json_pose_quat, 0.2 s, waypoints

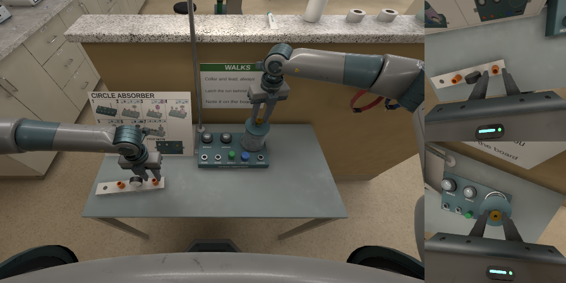R 615 -189 200, 0 1 -100, 18 -98 -1, 41. L 420 241 76, 0 0 -100, 0 -100 0, 39. Base. Head 0 55. Camera 128 1 749, 57 0 -82, 0 -100 0
{"right": {"position": [0.615, -0.189, 0.200], "rotation": [0.003, -0.996, -0.092, 0.001], "gripper": 0.041}, "left": {"position": [0.420, 0.241, 0.076], "rotation": [0.002, -1.000, 0.000, 0.000], "gripper": 0.039}, "base": [0.000, 0.000, 0.000], "head": [0.002, 0.959]}

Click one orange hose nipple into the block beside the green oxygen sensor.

{"right": {"position": [0.615, -0.188, 0.200], "rotation": [0.002, -0.968, -0.253, 0.001], "gripper": 0.029}, "left": {"position": [0.420, 0.240, 0.076]}}
